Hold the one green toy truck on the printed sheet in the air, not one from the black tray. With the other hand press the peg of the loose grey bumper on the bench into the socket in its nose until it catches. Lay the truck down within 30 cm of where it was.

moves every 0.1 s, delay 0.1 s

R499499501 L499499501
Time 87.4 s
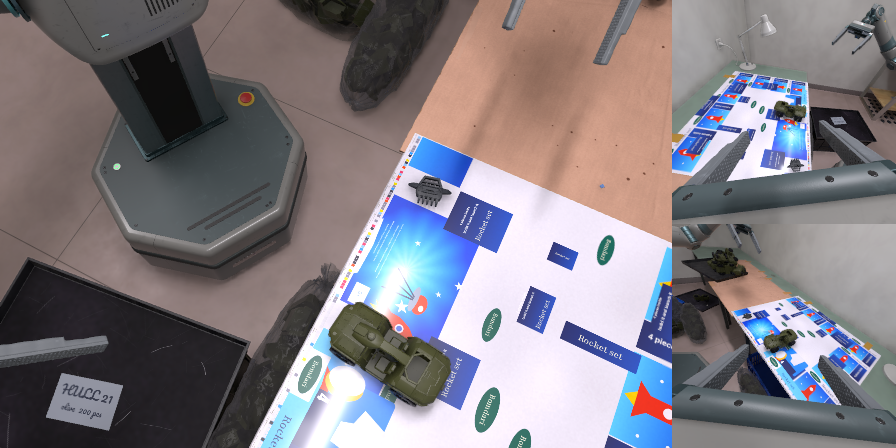C568 R439667268578557525534495406128e336678298 L573663383466557425406478525128e565673496

R502502502500501501500 L498502500
R506506504500502502500 L496506500501500499495
R516515508501505504500 L493516499503500498500
R526525513502509507500 L489527498505500496495
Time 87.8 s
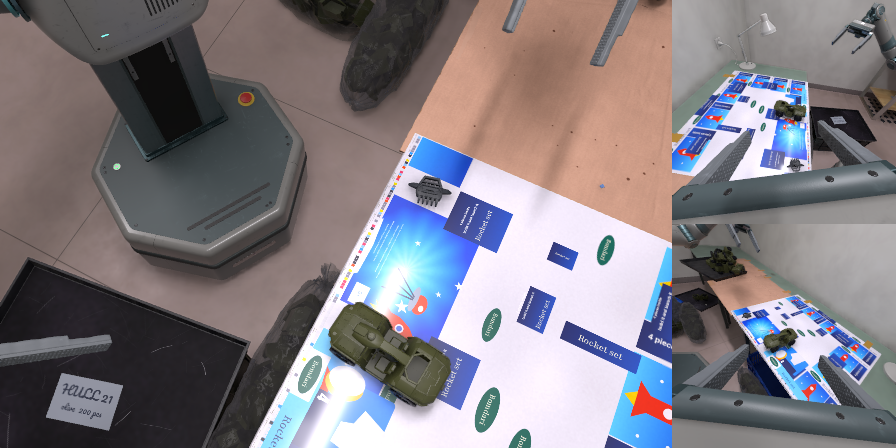C568 R440668268578558524533495406128e336678298 L573664383466558426406478525123e565673496

R536534518503512510500 L485539496508500495500
R543540521503515512500 L482549496509501494494
R546544523503516513500 L480554495510501493500
R548545523503516513500 L480557495511501492495
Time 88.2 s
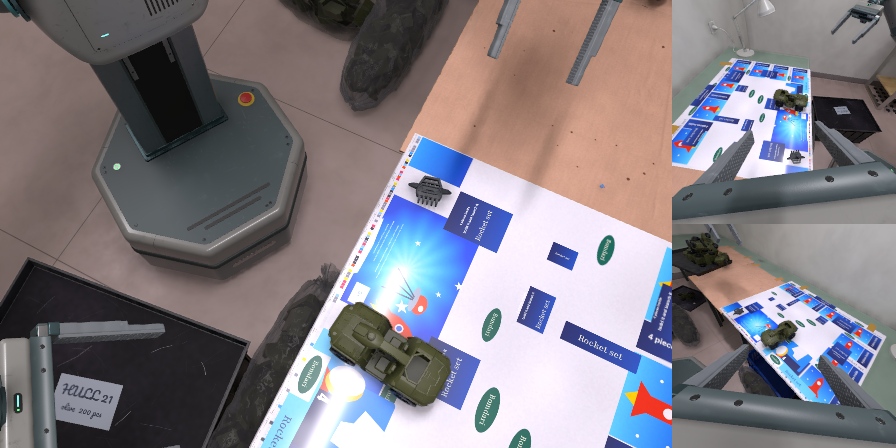C568 R451679274574566516520501402128e339681298 L569677381470566431405481524112e565674497

R547545523503517512500 L479558495511501492500
R548545523503517512500 L479557495511501492494
R547545524503517512500 L478558495511501492500
R547545524502517512500 L478557495511501493495
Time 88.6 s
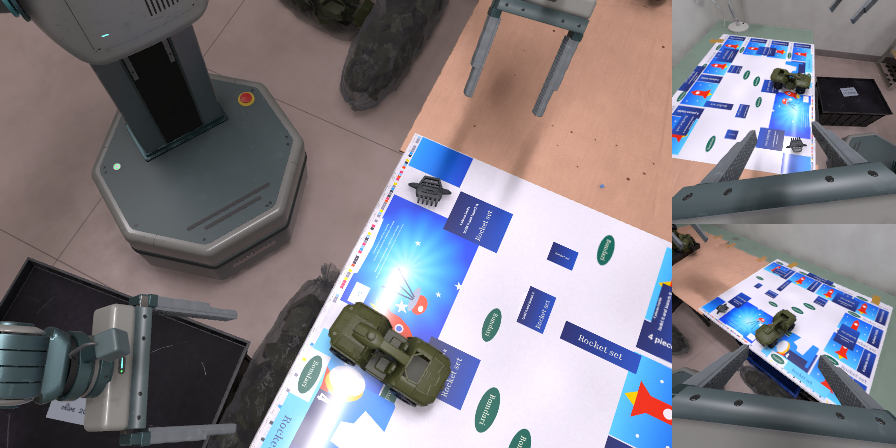C568 R467694281566575506501506400128e349684297 L563696379475576440404487523101e564677497

R547545524502518511500 L478558495511501493500
R547545524501518511500 L479557495511501493495
R547544524501519510500 L479557495511501493500
R547544524500519510500 L479556495511501493495
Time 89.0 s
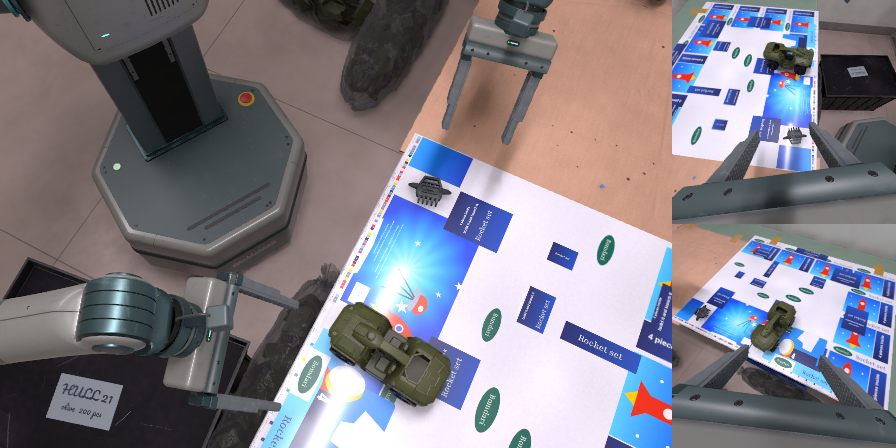C568 R482708288556583496481508402128e365687297 L556714378481584450403491523091e564683493

R547544523500519510500 L479556495511501492500
R547544524500519509500 L478556495512501492496
R545543523499519509500 L479553495511501493500
R542541523499518509500 L481549495510501494500
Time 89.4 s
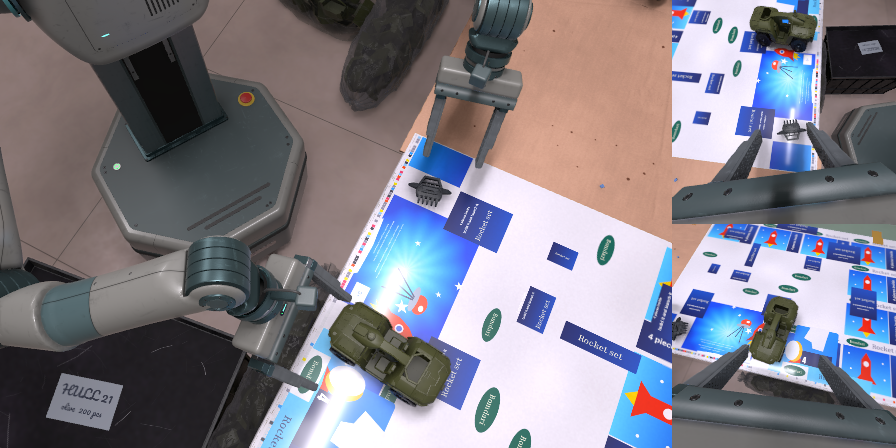C568 R498723295544589486460505408128e385690300 L550733376487591461403496523082e563692486

R535534519499515507500 L485539496508501495500
R526525515499512505500 L488529498506501496500
R516515509 L492517499
R508507505500504502500
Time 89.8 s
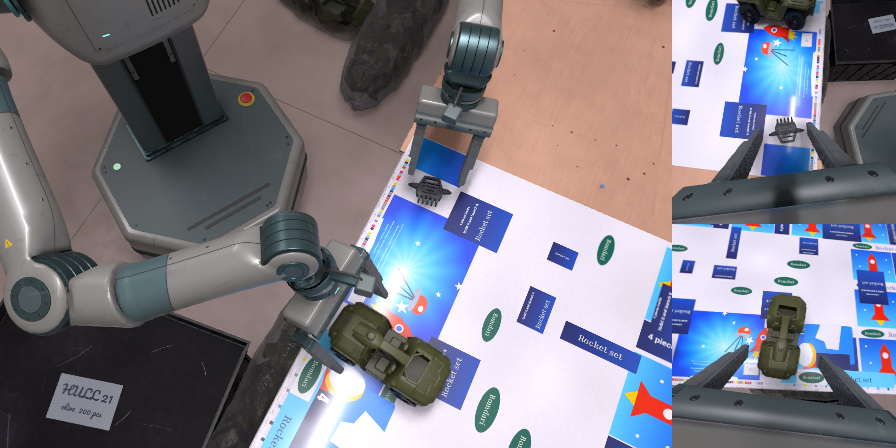C568 R509734301534592479446501416128e403693307 L545745375492595469403499524082e562699478

hold
hold
hold
hold
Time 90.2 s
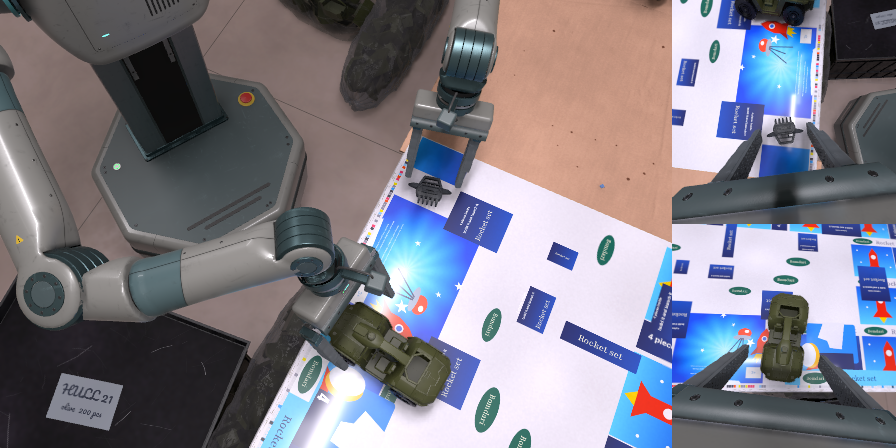C568 R510735302532592478444500417128e406693309 L545747374492595470403500524082e561700477

hold
hold
R498498500 L499498500
R497498501
L498498500
R498498501
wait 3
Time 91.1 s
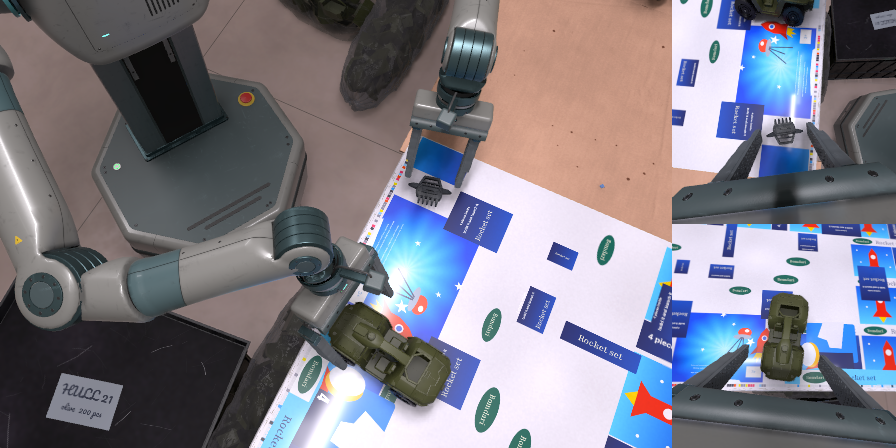C568 R510735302532592478444500417128e406693309 L545746374492595470403500524082e561700477

R499499500
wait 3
R501505499 L499502500500500500496
R504514496500500499493 L499507498500500500490
R510530493 L499516495
R515543489500500499496 L498524493501499499496
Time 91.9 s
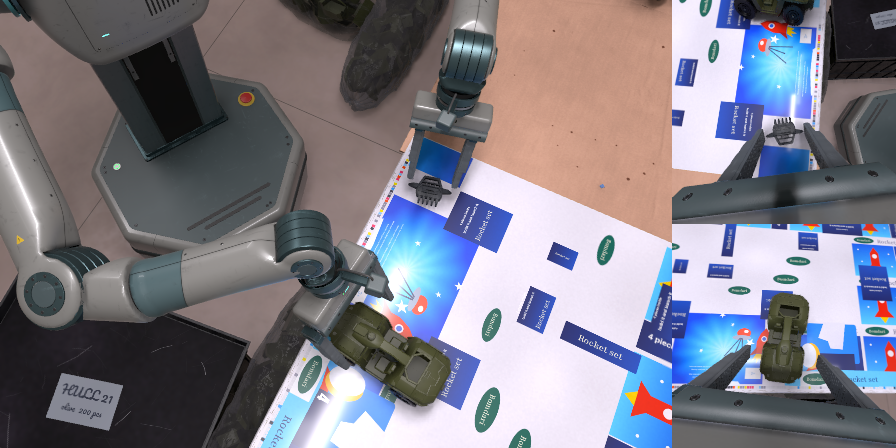C568 R511737301532592478444500417121e406694309 L545748374492595470403500524072e561701477

R518551487 L498528491
R518552487 L498527491
R515542490 L498522493
R510530492 L498515496
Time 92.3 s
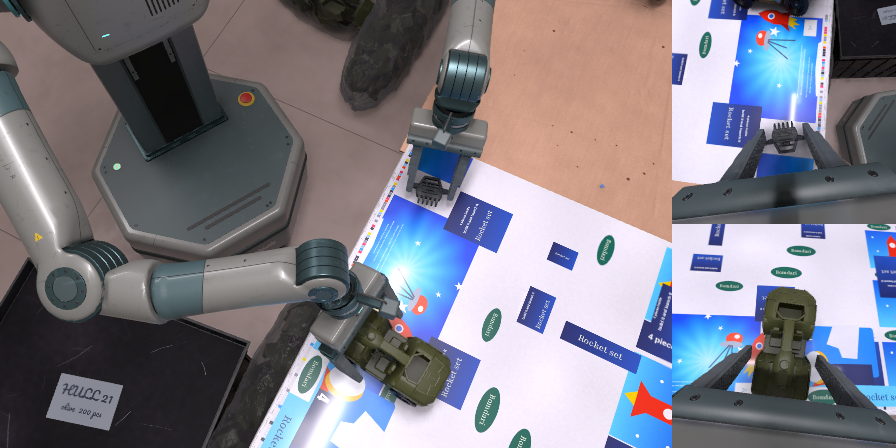C568 R517753297532592479444501417117e409699313 L544756371493595471403500523068e559705475

R506517496 L498509498
hold
hold
R499499500499500500460 L499499500499500500460
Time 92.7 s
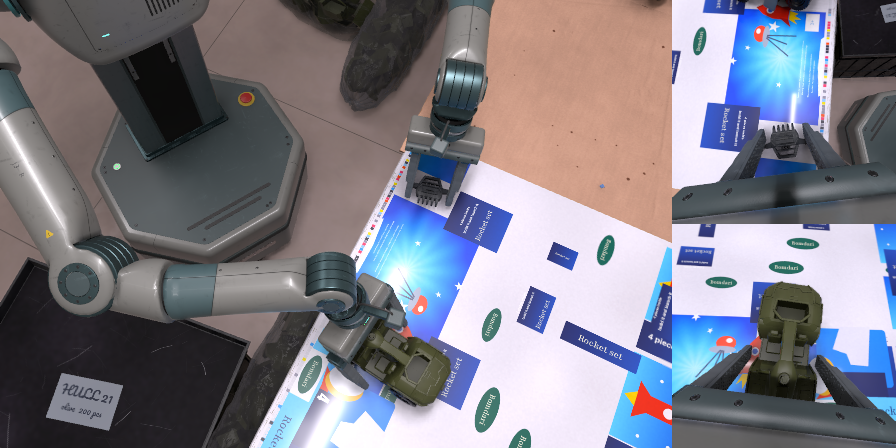C568 R519759295533592478444501417117e412702316 L544760370493595471403500523068e558707474

R499499500500500500460 L499499500500500500460
R499499500500500500460 L499498500500500500460
R499498500500500500490 L499498500500500500490
R499499500500500500490 L499498500500500500490
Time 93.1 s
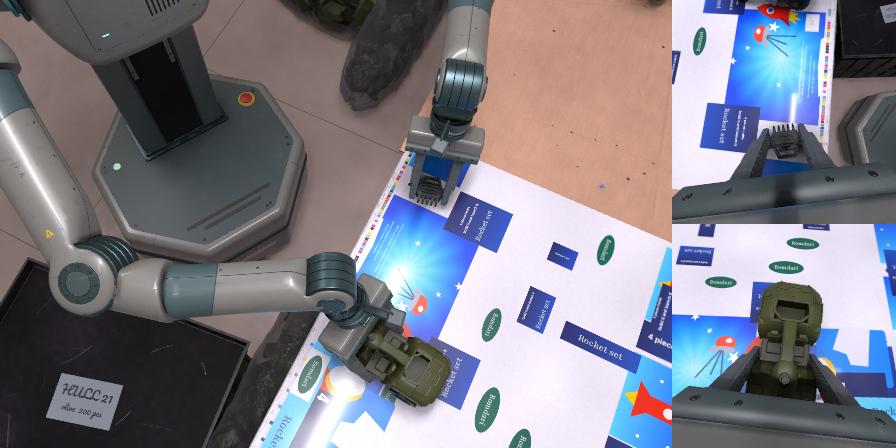C568 R519759295533592478444500417089e412702316 L544760370493595470403500523051e558707474

R499499501500500500490 L499499500500500500490
hold
hold
hold
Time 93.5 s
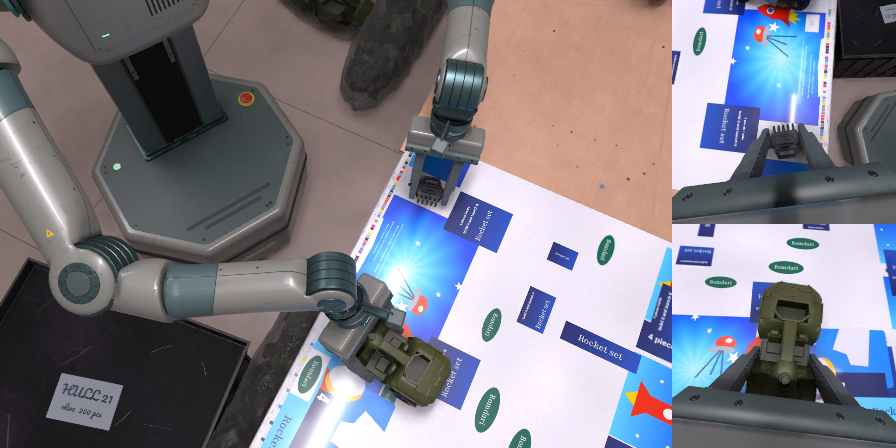C568 R519759295533592478444500417089e412702316 L544760370493595470403500523051e558707474

hold
R499492500 L500491501
R499484500 L500483500
R499470499501503499500e503491497 L500468497501497502500
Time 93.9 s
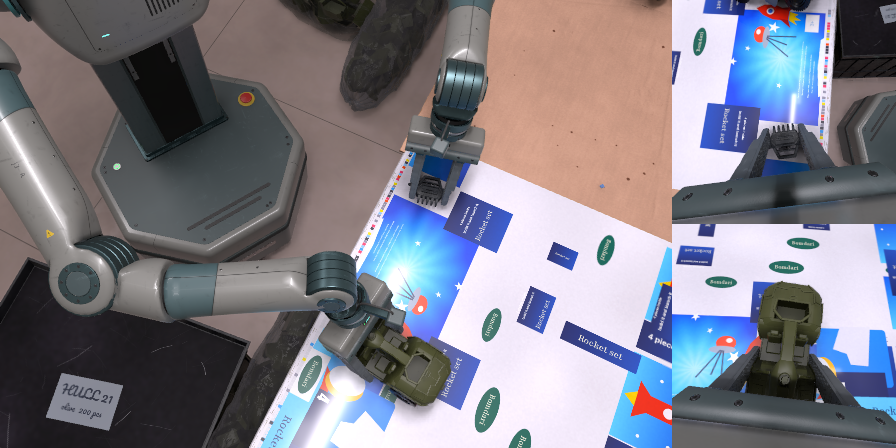C568 R519759296532592478444500417089e412702316 L544759370493595470403500523051e558707474

R499460499502507498500 L499458492502493505500
R500461499503513497500 L500458486504487508500
R501470498505518496500 L501465482505483511500
R502479498506521495500 L502472479506481513500
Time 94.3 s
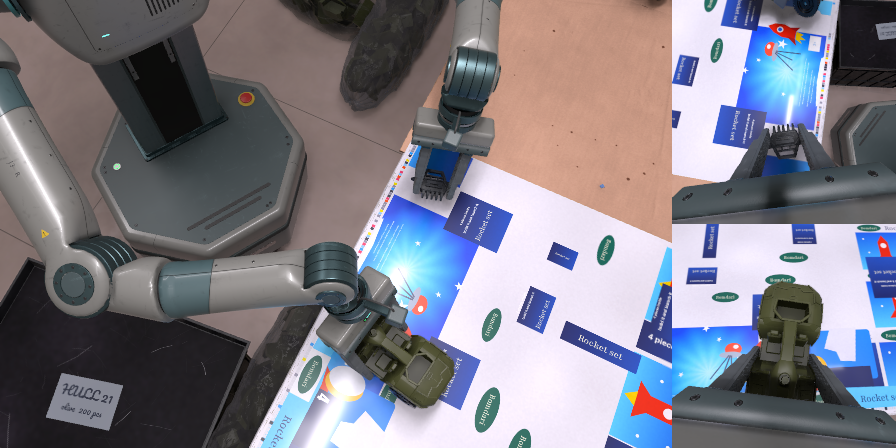C568 R519748295533592478437503422089e412698314 L544747368490595472401494515051e560704470

R502484498506522495500 L502477478506480514500
R501485498506522495500 L502478477506480513500
R501486498506522495500 L502478477506479513500
R501486498506523495500 L502478477505479513500
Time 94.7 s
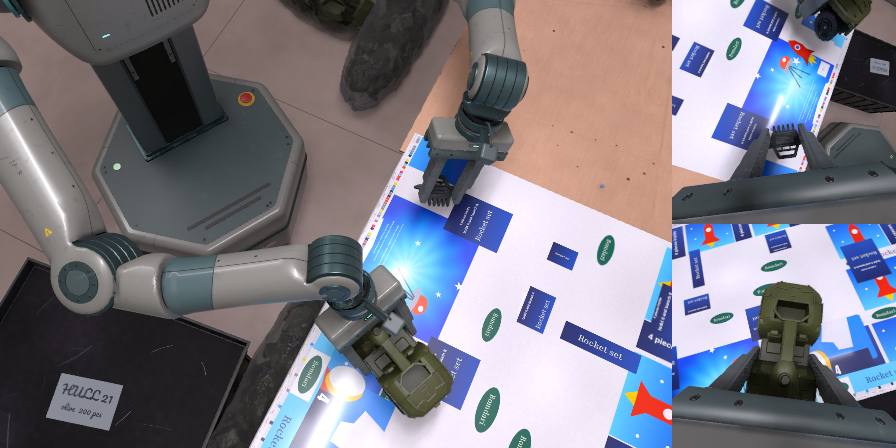C568 R520743294532592476421512440089e415697315 L545740361481595475403479492051e561704459

R501487497506523495500 L502478477505479513500
R501487498506523494500 L502478477506479513500
R501487498506522495500 L501478476506479513500e499491470
R501487498506522495500 L501478476506479514500e501486473
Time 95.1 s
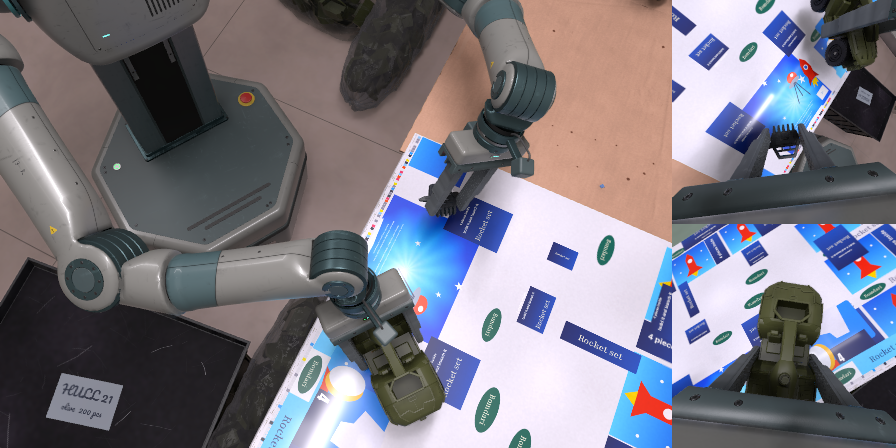C568 R521739294531592475409520463089e417697316 L546734353473593476411466469051e560702449

R501487497506523495500 L502478476505479514500e501486475
R501487498506523495500 L502478476505479514500e500488475
R501487498506523495500 L502478476505479513500
R501487498506522495500 L502478475506479513500
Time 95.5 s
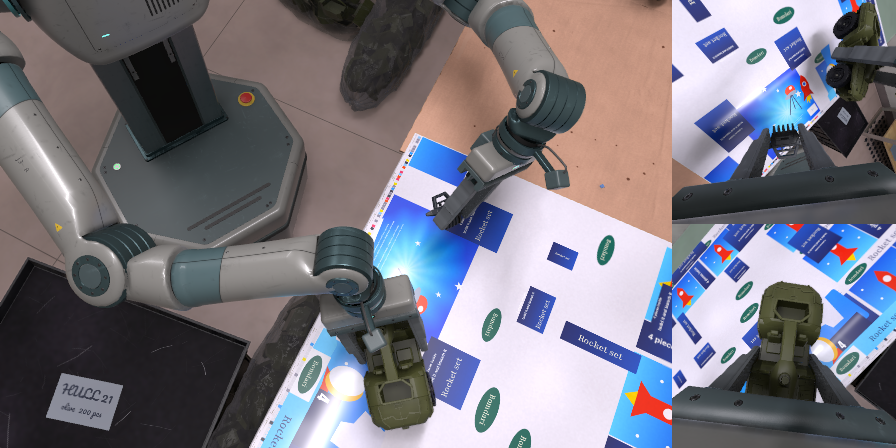C568 R521736293529592474404527488089e419697318 L547727345464590475427456447051e561698442

R501487498506522495500e509494504 L502477475506479513500
R501487498505523495500e508489501 L502477475506479514500
R501487498505523495500e508489501 L502477476505480514500
R501487498506523495500e507487500 L502478476505480514500
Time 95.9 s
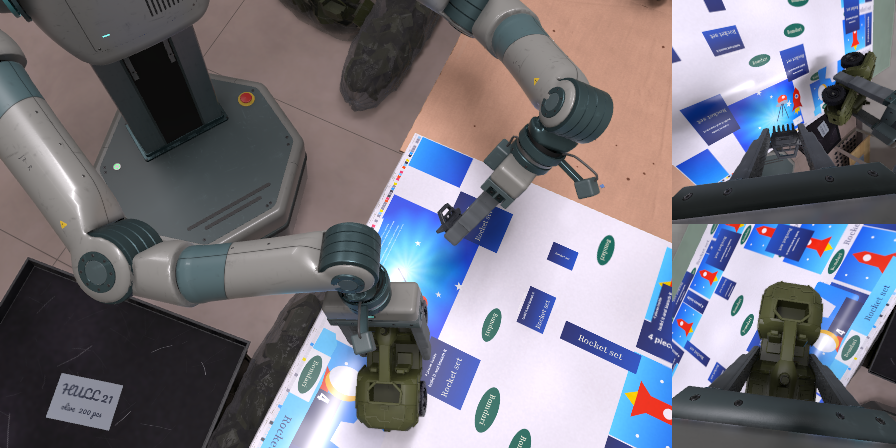C568 R522732292527592473406532514089e422695319 L548720337457586472448451430051e560696434

R501487498506522494500e506486498 L503478475506479513500
R501486498506522494500e507487499 L503478475506479513500
R501487498506522495500e507488501 L502477475506479513500
R500487498507523495500e508487501 L503477475506479514500
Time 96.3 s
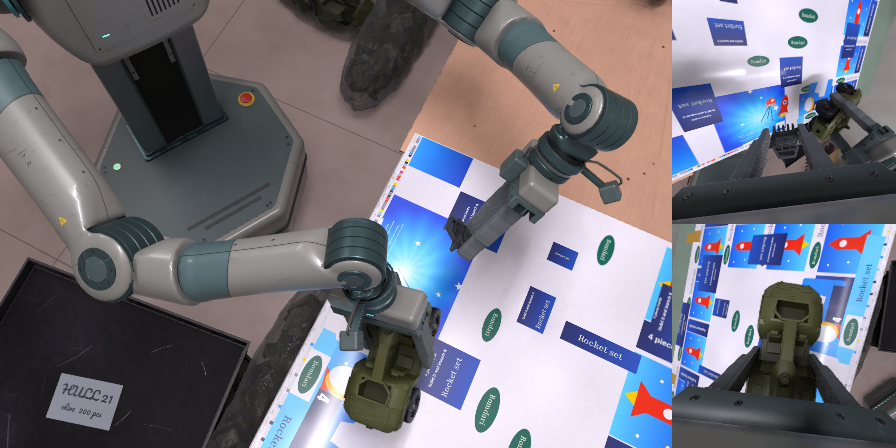C568 R523728291526592472415536538089e424691319 L550714329451581467473450417051e558693427

R501487498507523495500e508484500 L503477475505479514500
R501486498506523495500 L502479474505479514500
R501487499506522495500 L500481474506479513500
R501487499506522495500 L496483472506479513500
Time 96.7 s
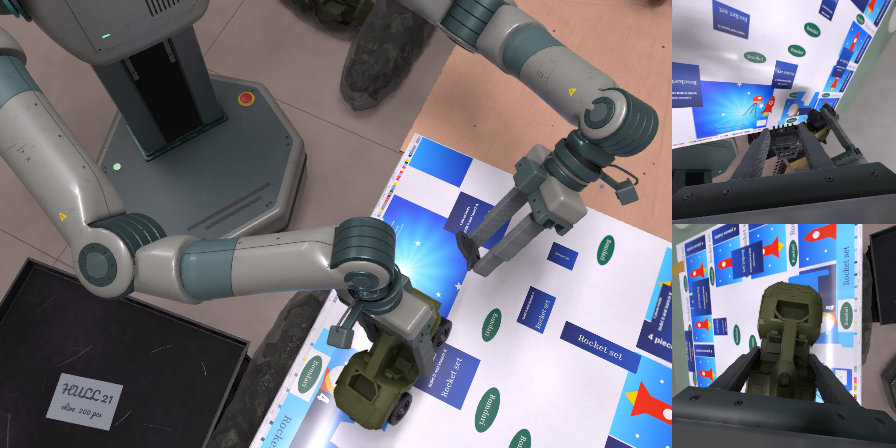C568 R523725290524593473429536561089e426687318 L551707321448575460501454411051e557690422

R501487498506522495500 L493485471506479513500
R500488498506522495500 L491489472505480513500
R500488498505520495500 L490491473505482512500
R500491499504516496500 L492493479504485510500
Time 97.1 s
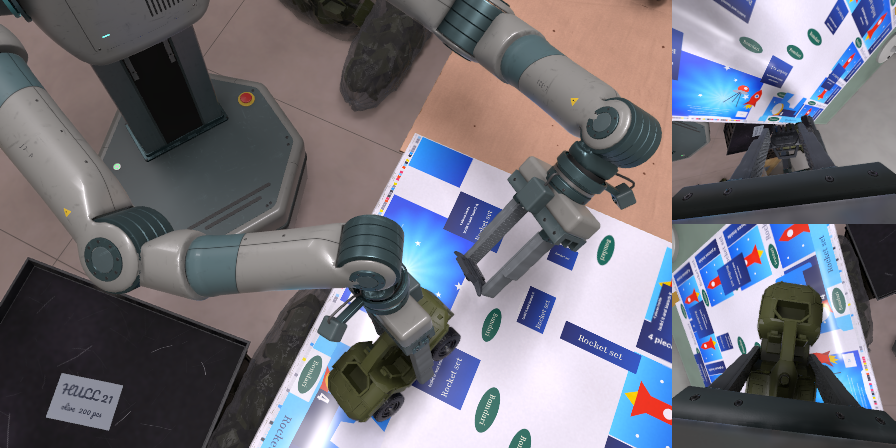C568 R524721289523594473448535578089e428685320 L549703312447571453527462412051e555689417

R500492500503511497500 L493494484503489507500
hold
L497497496500497502500
R499498500500501500500 L498498499500499501500
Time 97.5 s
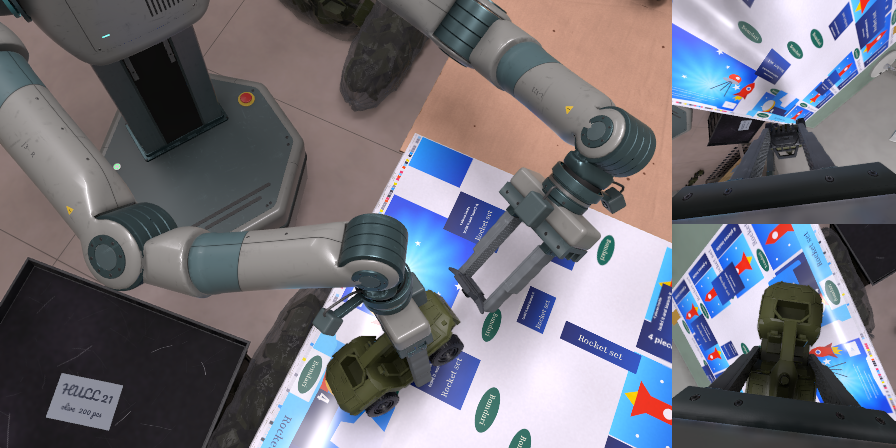C568 R524719289522594474459533585089e430684321 L548702307447568449540467414051e554690414

hold
hold
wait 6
L494501497
L489504493500499499500
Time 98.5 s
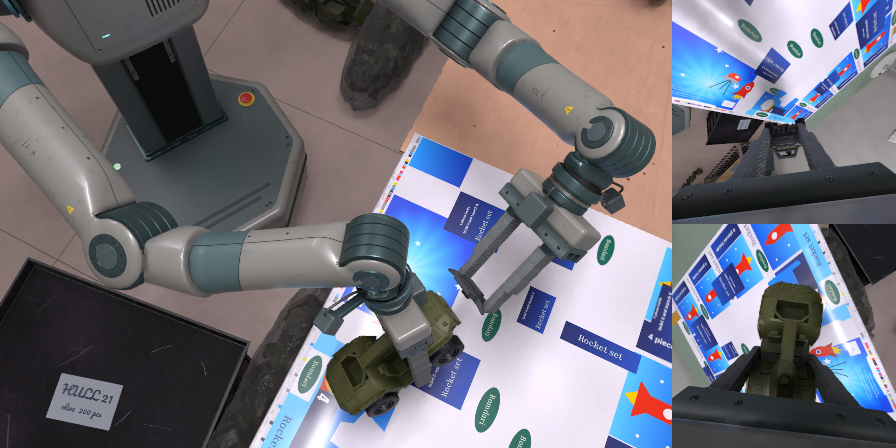C568 R524719289522594474460533585089e430684321 L547702307447568449541468415051e553690414

L484507490
L483507490
L485506491
L487505493
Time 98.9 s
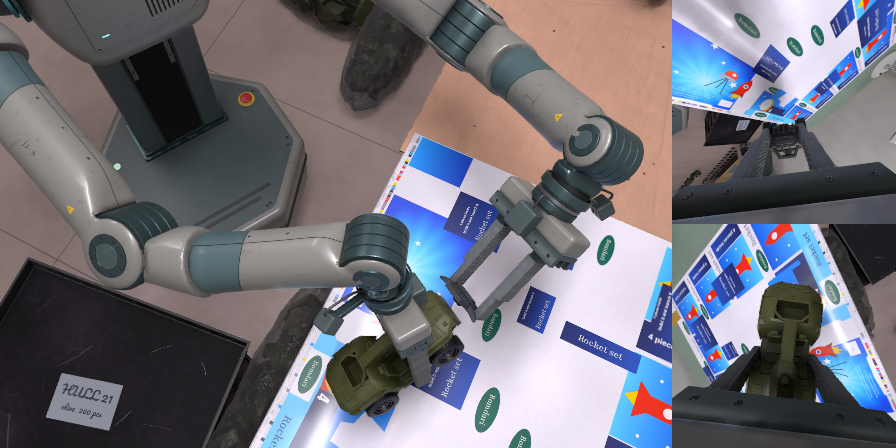C568 R524719289522594474460533585089e430684321 L544704304448568449541467415051e552691413

L487504493
L486503493
L486503493
L485503493
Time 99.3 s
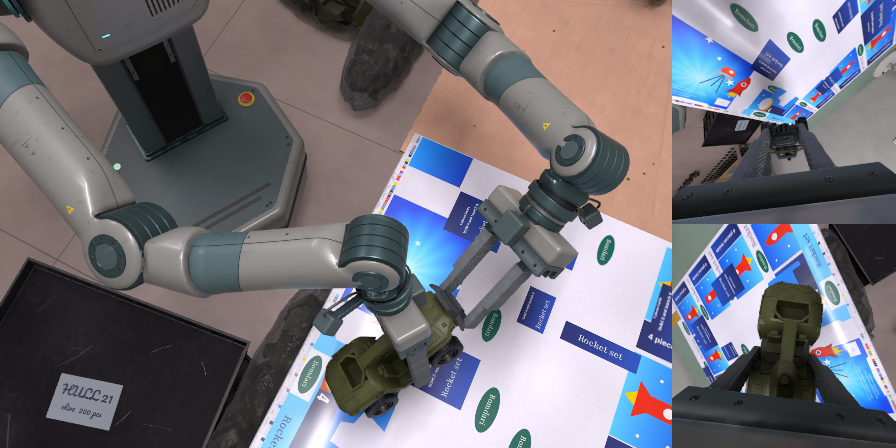C568 R524719289522594473460533585089e430684321 L541706302448568449541467415051e551692411

L487502494
R503496505
hold
hold
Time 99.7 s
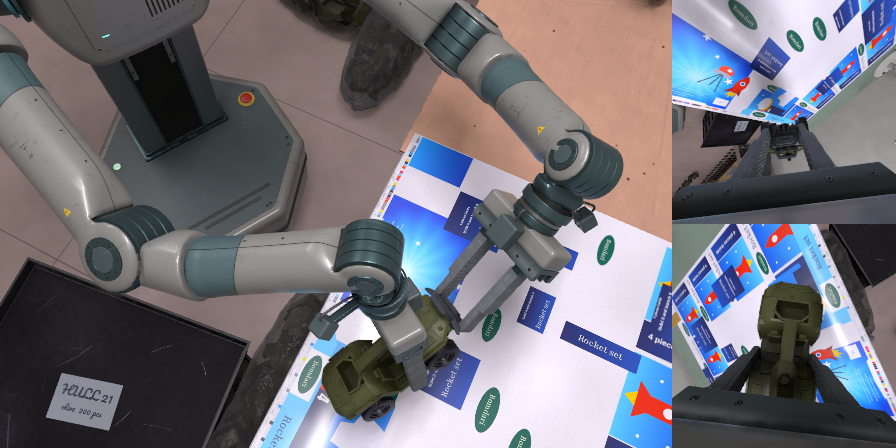C568 R523720288522594473459533585089e429685320 L539706301449569449541467415051e550693411

L492500498
L495499499500500500500
L498498502
L502497503
L503496504
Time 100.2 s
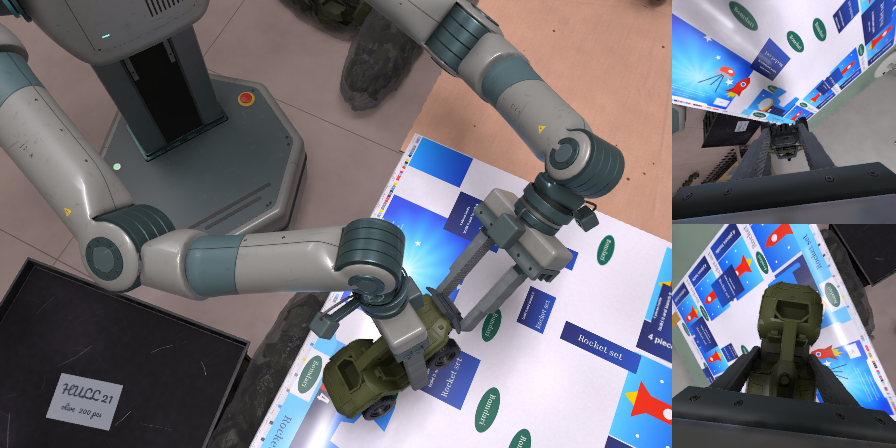C568 R523720288522594474460533585089e429684320 L540706302449569449541467415051e551692411

L504496504500500500500
hold
hold
hold
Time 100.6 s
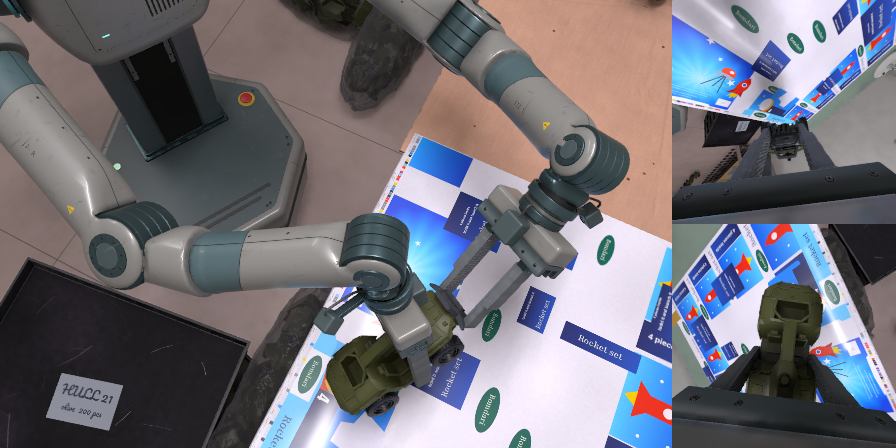C568 R524719289522594474460533585089e430684321 L541705303449569449541468415051e551692412

hold
L500498501500500500518
hold
hold
hold
